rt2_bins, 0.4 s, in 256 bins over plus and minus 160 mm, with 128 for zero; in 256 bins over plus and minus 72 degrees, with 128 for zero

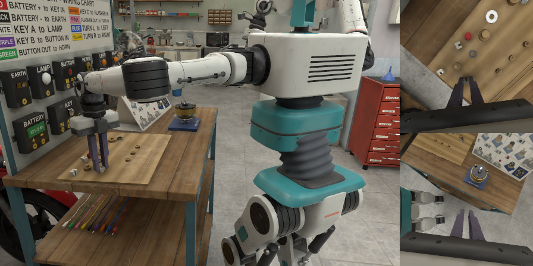R 422 -26 1089, 7 29 -96, 97 -23 0, 14. L 205 610 851, 0 0 -100, 36 -93 0, 17. Base. Camera -633 664 1264, 85 -40 -36, -42 -91 1

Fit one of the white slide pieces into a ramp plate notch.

0 128 128 128 128 128 128 228 140 115 151 128 128 128 236 128 128 128
